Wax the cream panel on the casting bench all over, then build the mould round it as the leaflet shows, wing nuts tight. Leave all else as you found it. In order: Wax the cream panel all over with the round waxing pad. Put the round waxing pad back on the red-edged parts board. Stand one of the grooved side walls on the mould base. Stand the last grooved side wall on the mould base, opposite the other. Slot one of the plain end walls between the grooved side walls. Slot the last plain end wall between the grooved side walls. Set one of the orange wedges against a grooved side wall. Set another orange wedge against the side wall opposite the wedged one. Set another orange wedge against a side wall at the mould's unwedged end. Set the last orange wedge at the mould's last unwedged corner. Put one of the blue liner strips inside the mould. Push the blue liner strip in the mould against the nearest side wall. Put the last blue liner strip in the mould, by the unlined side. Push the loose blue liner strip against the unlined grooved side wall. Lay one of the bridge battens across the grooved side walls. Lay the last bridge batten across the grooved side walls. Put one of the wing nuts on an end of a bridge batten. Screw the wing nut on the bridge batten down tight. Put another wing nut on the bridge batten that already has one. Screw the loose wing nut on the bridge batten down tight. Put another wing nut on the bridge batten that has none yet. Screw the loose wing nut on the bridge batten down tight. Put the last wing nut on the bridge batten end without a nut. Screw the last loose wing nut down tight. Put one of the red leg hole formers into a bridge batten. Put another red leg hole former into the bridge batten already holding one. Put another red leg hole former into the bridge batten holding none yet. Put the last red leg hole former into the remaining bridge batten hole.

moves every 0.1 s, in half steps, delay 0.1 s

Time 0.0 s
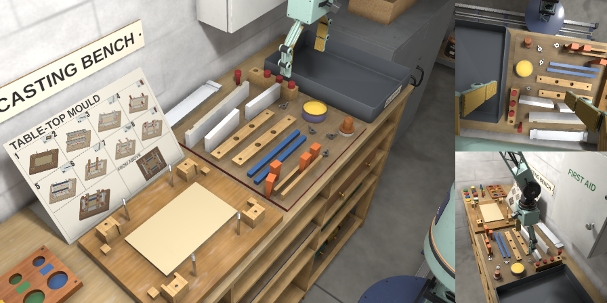C544 R556691551500600500436500423176e604512499

hold
R504494498
R511488495500500500460
R532482483500500500460
R555482471500500500460
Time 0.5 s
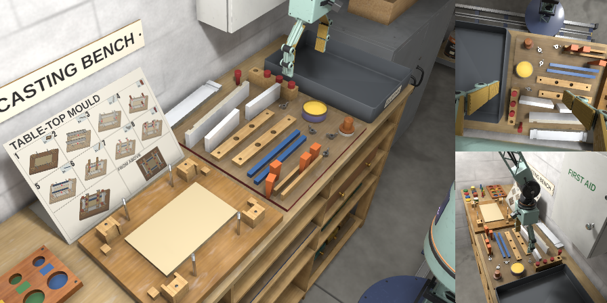C544 R557690550500600500436500423161e605511498

R578486459500500500460
R592490451500500500460
R600498448499500498460
R600504448499500498460
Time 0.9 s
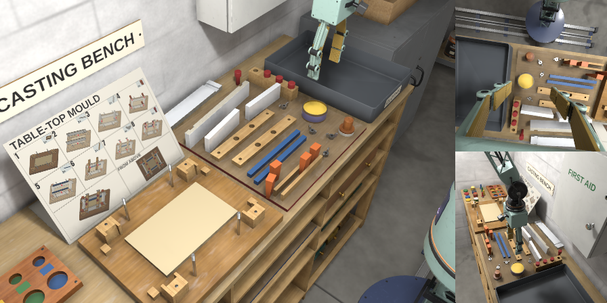C544 R573687541499600501436500423103e615504493

R592514451498500496460
R583520455497500497462
R562522468
R540522481
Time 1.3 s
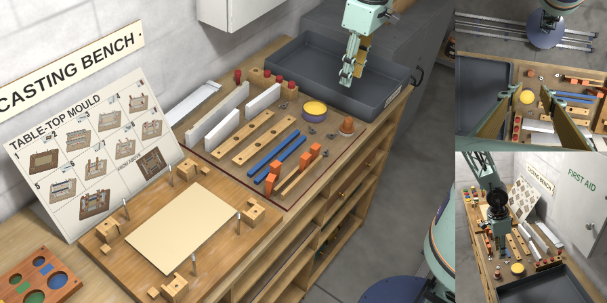C544 R592690532498600501436499423045e624500489

R518518491
hold
hold
hold
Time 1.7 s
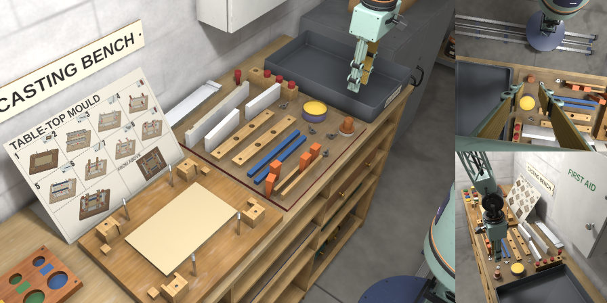C544 R595693530499600500436499423043e624500491

hold
R500510500e497510499
R500524500e499524498
R500540500e499538498
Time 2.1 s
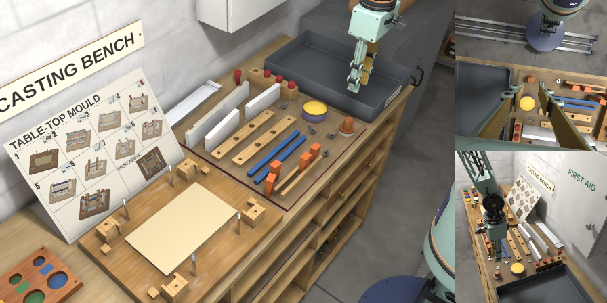C544 R595694530500600500436500423043e624501491

R500548500e496546502
R500556500e492550508
R498552501e495548504
R500548500e498546501
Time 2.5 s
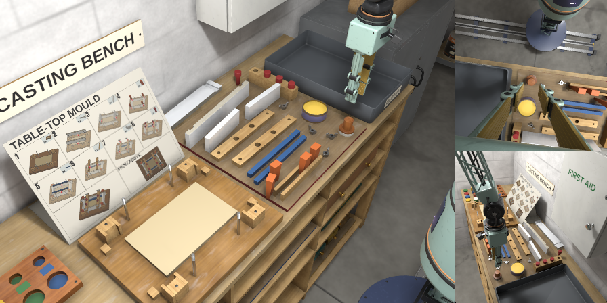C544 R595705530500600500436500423043e623510492

R502542499e500542496
R500544500e499542498
R500544500e499542498
R500542500e499542498
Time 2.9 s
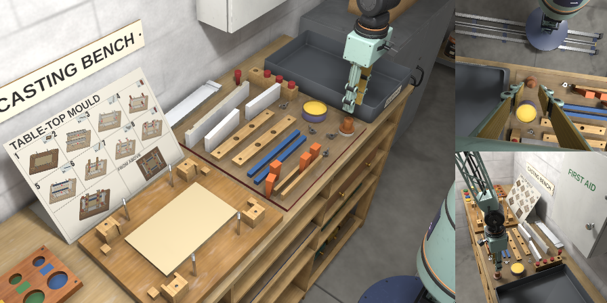C544 R595714530500600500436500423043e623520493

R500540500e501542497
R500536500e503538492
R500526500e508530488
hold
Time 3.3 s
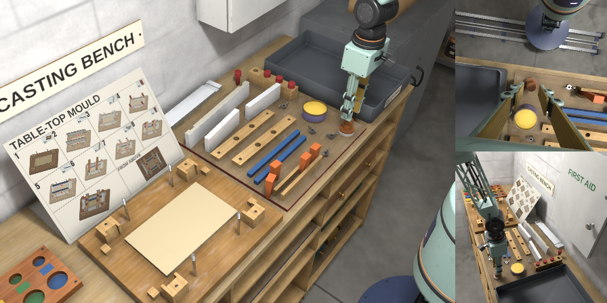C544 R595722530500600500436500423043e623528492

hold
hold
hold
hold
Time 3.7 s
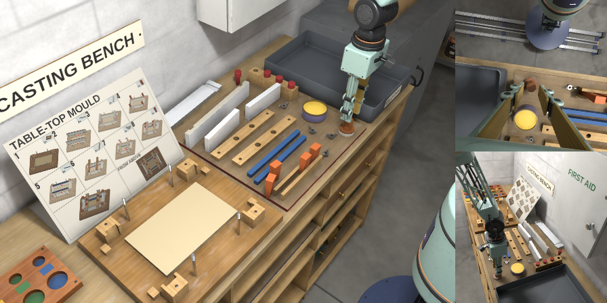C544 R595722530500600500436500423043e624530491

R500512500
R498524501502500499500
R498542501
R499548498
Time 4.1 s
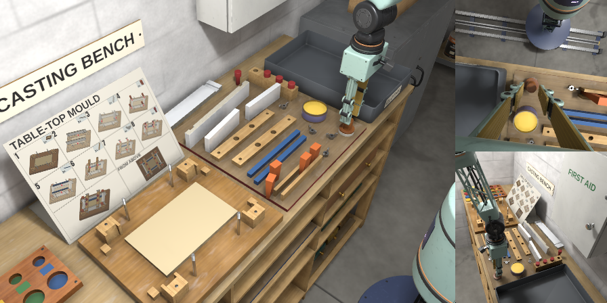C544 R595726530500600500436500423043e622531493

R500544500
R500528500
hold
R500504500
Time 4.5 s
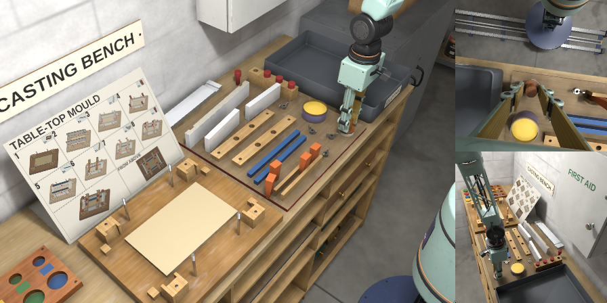C544 R595733530500600500436500423043e617536500

hold
R500500500500500500479
hold
hold
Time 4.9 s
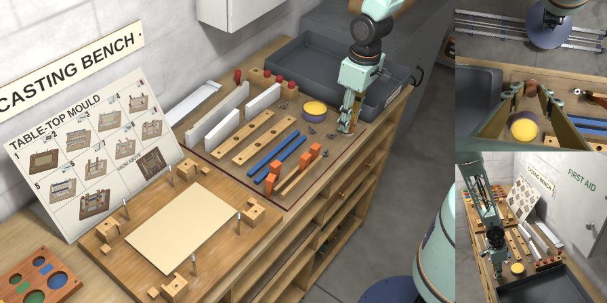C544 R595733530500600500436500423039e617537500

hold
hold
hold
R500494500
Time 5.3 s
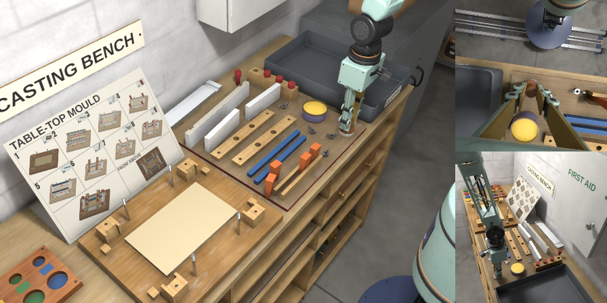C544 R595733530500600500436500423028e617536500

R500484500
R495464504
R486444512
R468436526
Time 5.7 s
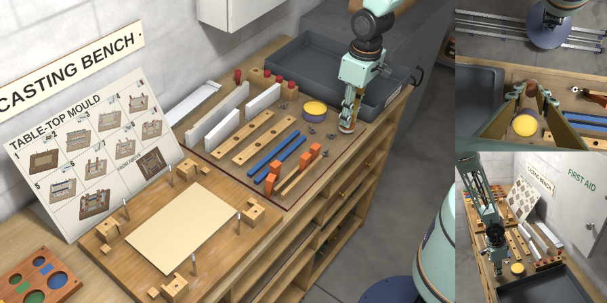C544 R594728531500600501436501423028e619534497

R446440546
R428456562
R420472570
R425490565
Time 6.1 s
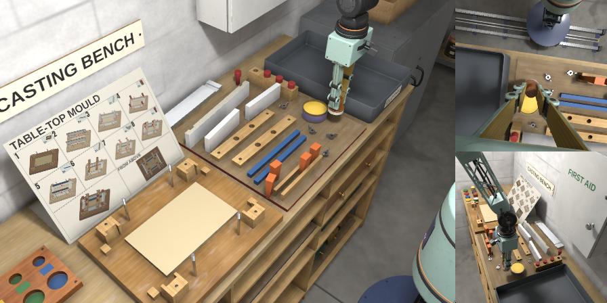C544 R583717540501600500436501423028e621531491

R436504555
R455514538
R476524521
R492526508
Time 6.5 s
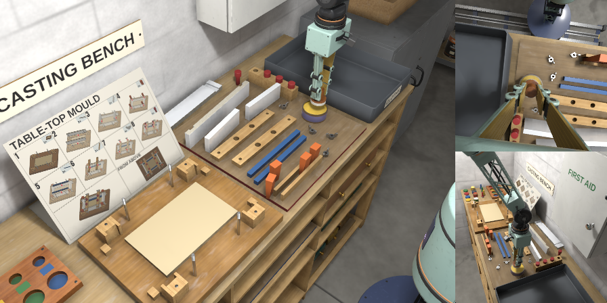C544 R571718550501600499436500423028e614536497

R499520503
R500510500
hold
hold
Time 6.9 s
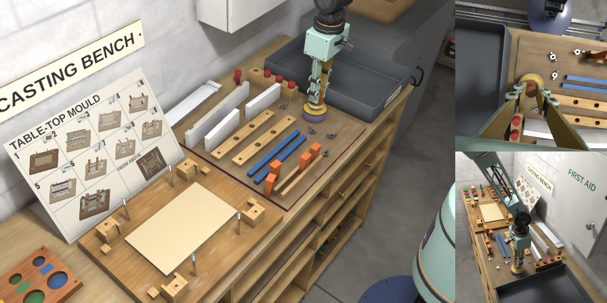C544 R571721551500600500436500423028e612538500

hold
R500510500
R500520500
R499526503
R499524503
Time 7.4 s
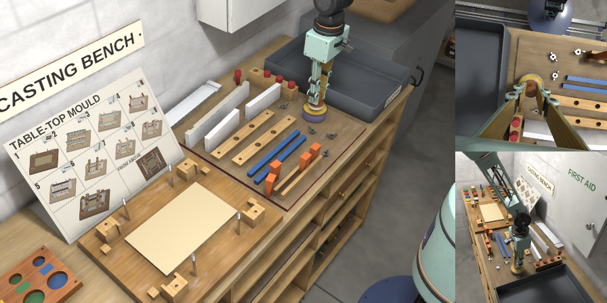C544 R571723551500600500436500423028e611539501

R496516502
R494508500
R496506495
R505506491
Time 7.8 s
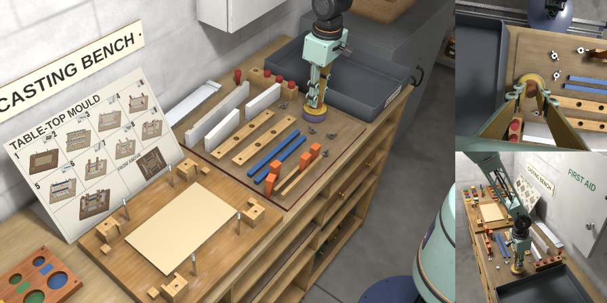C544 R570726551500600500436500423028e609541503

R511506495
R511506506
R501506513
R491506510
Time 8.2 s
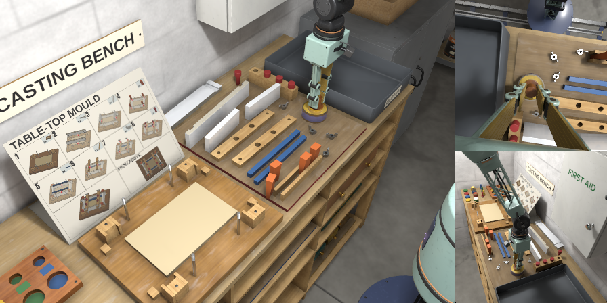C544 R572726550500600500436500423028e610540502

R492506501
R500504494
R503498492
R500486496
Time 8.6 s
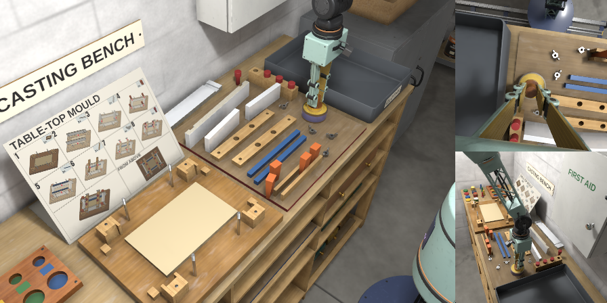C544 R571726551500600500436500423028e610541503

R500466500498500501500
R500454500
R500460500
R500472500
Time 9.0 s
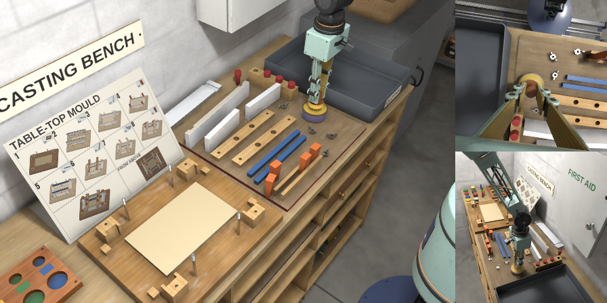C544 R571720551500600500436500423028e613538499

R500486500
hold
hold
hold
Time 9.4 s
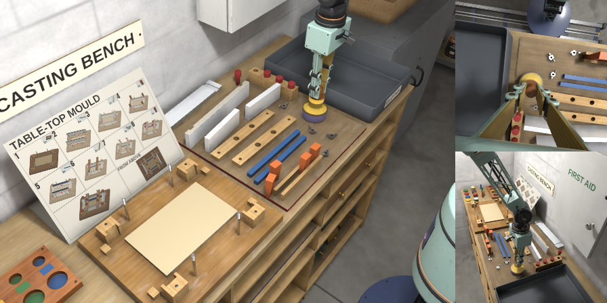C544 R571716551500600500436500423028e615536497

E498500
E481500
E452500
E418500
E394500
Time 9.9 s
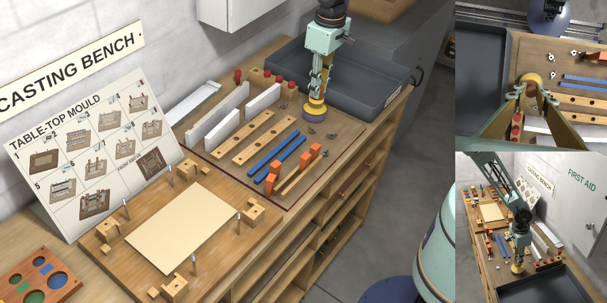C544 R571716551500600500436500423028e615536497

E388500
E403500
E435500
hold
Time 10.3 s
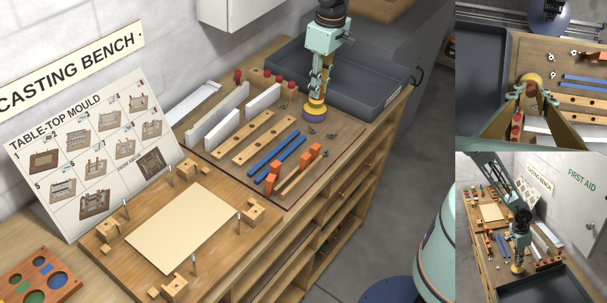C544 R571716551500600500436500423028e615536497

hold
hold
hold
hold
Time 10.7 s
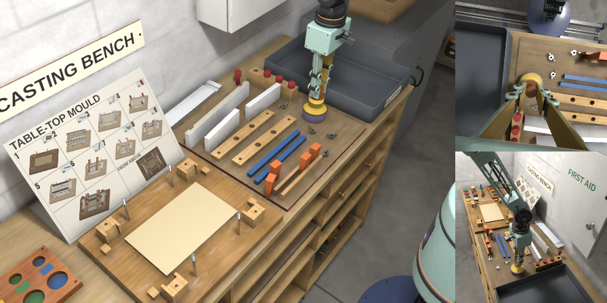C544 R571716551500600500436500423028e615536497

hold
R494492494
R485484483
R466478464
R447480445
R432484428
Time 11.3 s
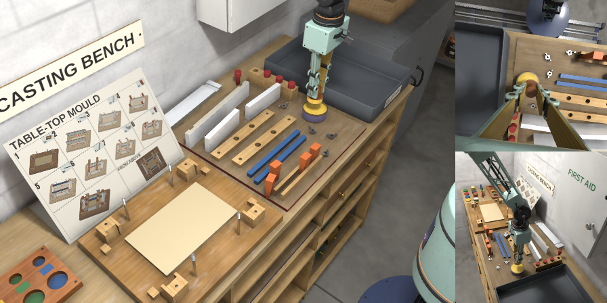C544 R568714547500600500436500423028e614535494

R424488418
R421492416
R421494416
R421496416
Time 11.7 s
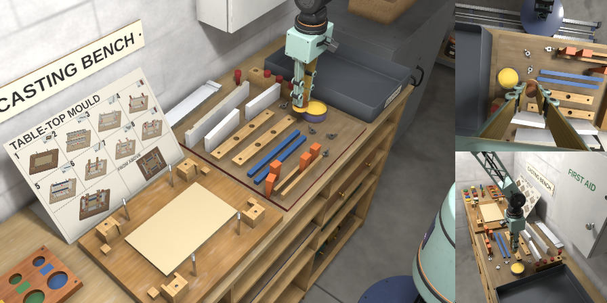C544 R553711532501600501436502423028e607533483

R421496416
R419498415
R421500416
R421502416
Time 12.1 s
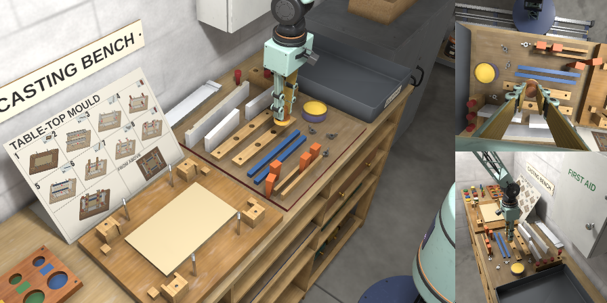C544 R537710514501600501436502423028e599534474

R421504416
R419504415
R419506415
R419506415
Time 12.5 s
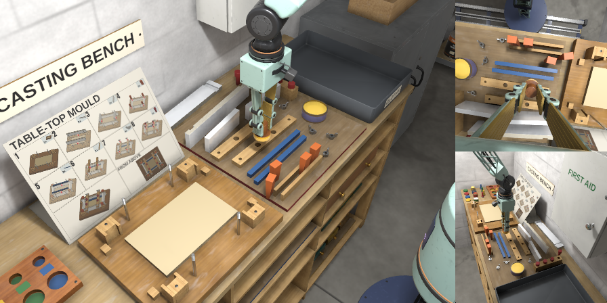C544 R521711497501600501436502423028e590536466

R419510415
R419510415
R418512417
R420516418
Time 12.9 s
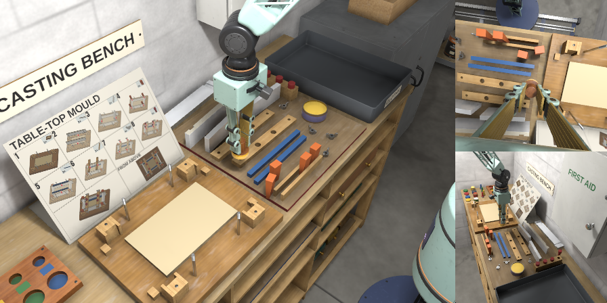C544 R504712480501600501436502423028e580540457

R423520420
R432524428
R443528440
R464530463
